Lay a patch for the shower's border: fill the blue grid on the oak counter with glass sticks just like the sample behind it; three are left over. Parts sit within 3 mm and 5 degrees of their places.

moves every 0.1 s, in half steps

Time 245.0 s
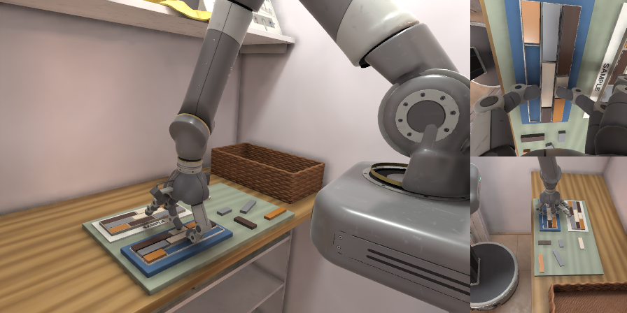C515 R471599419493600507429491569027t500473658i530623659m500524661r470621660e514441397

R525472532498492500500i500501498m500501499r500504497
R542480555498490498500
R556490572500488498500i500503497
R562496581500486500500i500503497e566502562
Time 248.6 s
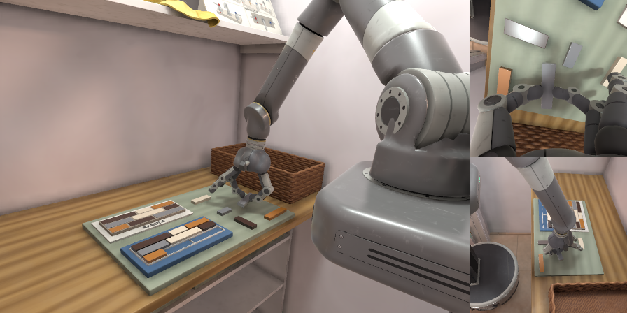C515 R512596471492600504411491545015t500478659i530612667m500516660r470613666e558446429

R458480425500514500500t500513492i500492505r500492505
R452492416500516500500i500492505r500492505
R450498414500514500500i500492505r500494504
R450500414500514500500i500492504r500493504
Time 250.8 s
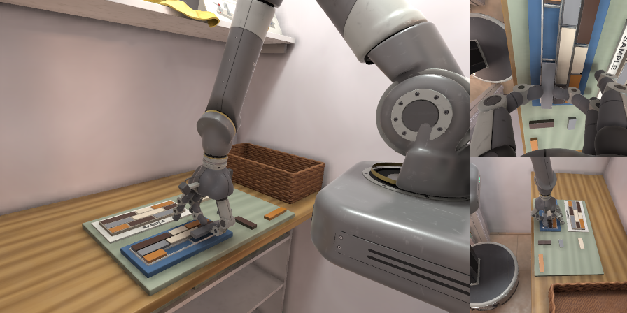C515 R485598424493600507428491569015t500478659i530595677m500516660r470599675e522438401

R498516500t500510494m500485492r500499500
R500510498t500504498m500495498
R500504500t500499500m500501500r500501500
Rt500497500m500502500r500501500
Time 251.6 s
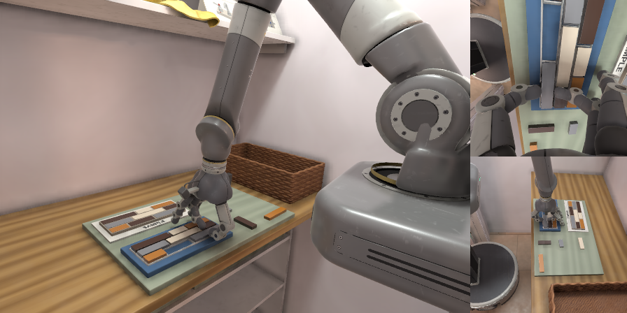C515 R485601424494600506428491569022t500475659i530602673m500521660r470604672e520440403

Ri500513492m500501500r500512492
Rt500497500i500508494m500504500r500508494
R500492500i500508493r500508494
R502484502500502500500t500498500i500508493r500507494e516490499
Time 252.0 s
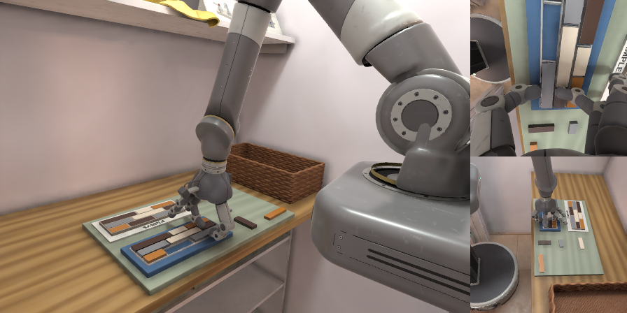C515 R485600424494600506428491569027t500474659i530616664m500524660r470618663e520439402

R507478505500514500500t500499499i500508494r500506495e518486496
R512478510500526500500t500500499i500505496r500503497
R522480520500540500500i500503498r500505496
R532486528500554500500
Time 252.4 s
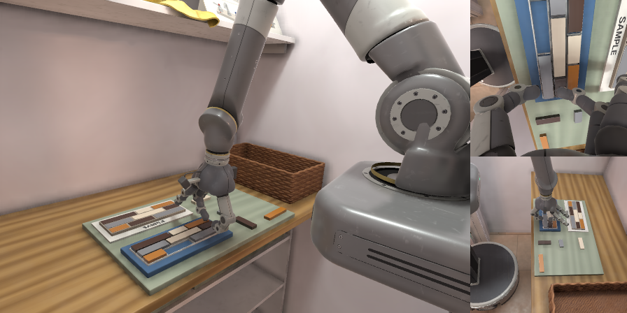C515 R488596427495600507443491582028t500473658i530624658m500525660r470622659e524436401

R537492533502562500500
R540496537502564500500r500501499
R540498537502566500500
R540500537502566500500
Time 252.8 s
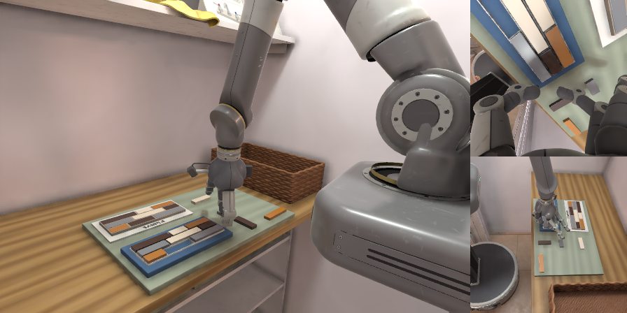C515 R496594433498600509482491598028t500473658i530625657m500525660r470625657e524435399

R540504537502566498500
R540508537502566498500
R538510535502562500500
R537512533502558500500
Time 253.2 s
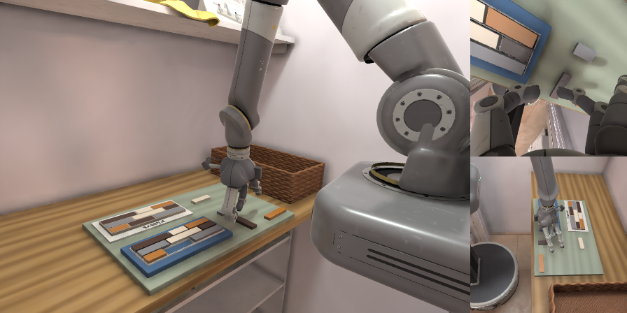C515 R505596442504599509533490594028t500473658i530625657m500525660r470625657e521437400

R532508528502550498500
R525504521502540498500
R517502513502528500500
R510504508500516500500
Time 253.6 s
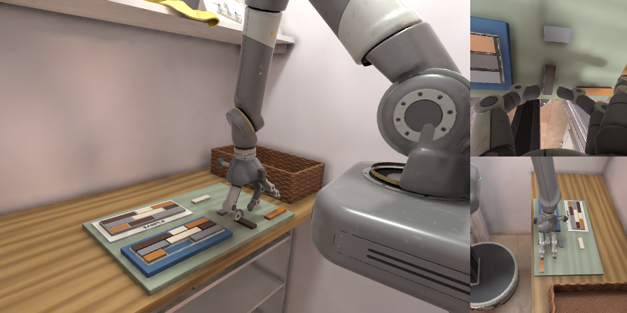C515 R512597447508599508565489575028t500473658i530625657m500525660r470625657e520439402

R505512505
R500520502
R500514500
hold
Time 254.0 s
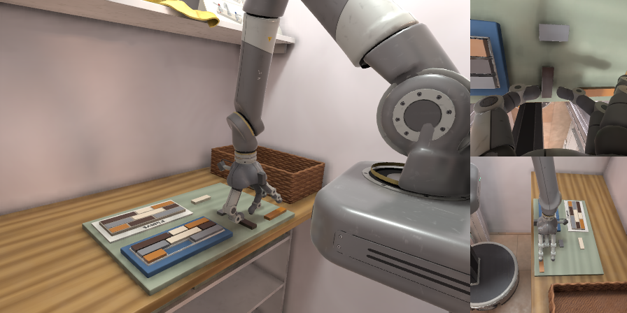C515 R512600448508599507567489573028t500473658i530625657m500525660r470625657e518441404

R502500500
hold
R500502500
R498514500
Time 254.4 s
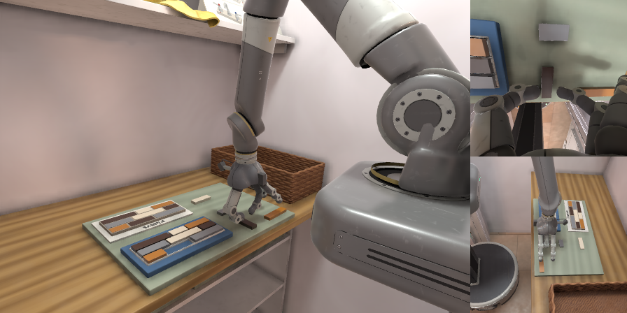C515 R512601448508599508567489573028t500473658i530625657m500525660r470625657e518441404

R498526500502500502500t500504500m500495499
R498524500t500505500
R498514500m500495500
Rt500503500m500495500
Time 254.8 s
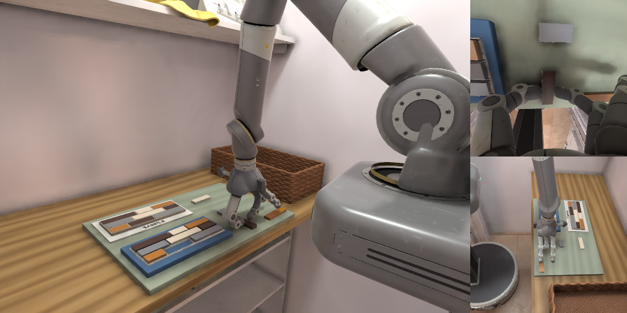C515 R512605448508599509567489573021t500476658i530625657m500521660r470625657e517445406

Rt500503500m500495500
Rt500503500m500495500
Rt500499500m500499500
Rt500501498i500498501m500495497r500497502
R502494500i500497503r500496504
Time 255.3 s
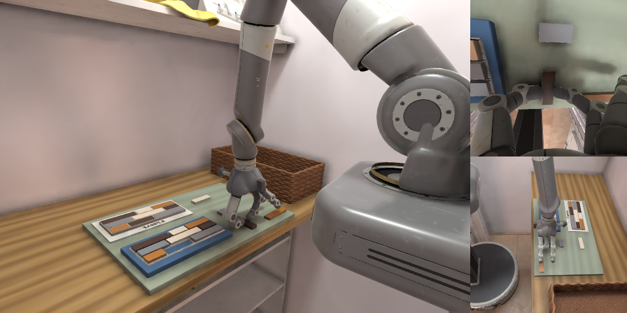C515 R512605448507599509567489573016t500478658i530625657m500517661r470625657e517445406

R500484498t500504498i500495504m500494497r500494505
R495468495500490500500i500493505r500493505
R487458488500476500500i500496503m500493497r500495504
R472460471500458500500t500505498i500501499m500492497r500495504
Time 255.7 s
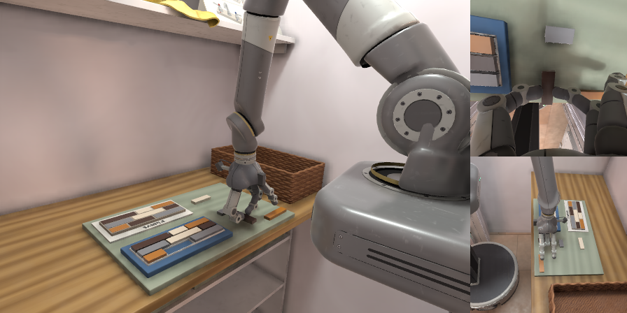C515 R511600447507599509563489577016t500478658i530615665m500517660r470617663e519440402

R454468454500446500500i500504497m500491496r500495504
R439480443500438500500t500506497i500503498
R434492438500434500500t500507497m500490495r500496502e499488474
R434498436498434498500t500508497i500501499m500489495r500497502
